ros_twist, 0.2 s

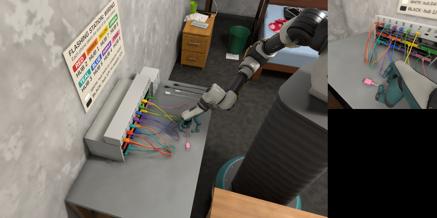R 345 -374 839, 34 32 -88, 68 -73 0, 11, tips 18 29 106, 18 65 107, 6 43 74, -10 40 66, -21 39 60. Base. Camera 874 10 1768, -45 -47 -76, -72 69 0

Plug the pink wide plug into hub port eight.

twist: {linear: {x: 0.002, y: 0.008, z: -0.021}, angular: {x: 0.01, y: -0.01, z: 0.04}}
gripper: {position: 0.011}
thumb: {thumb_x: 0.000, thumb_y: 0.000, thumb_z: 0.000}
index: {index_x: 0.000, index_y: 0.000, index_z: 0.000}
middle: {middle_x: 0.000, middle_y: 0.000, middle_z: 0.000}
ring: {ring_x: 0.000, ring_y: 0.000, ring_z: 0.000}
little: {little_x: 0.000, little_y: 0.000, little_z: 0.000}
cmd_vel: {linear: {x: 0.000, y: 0.000}, angular: {z: 0.00}}
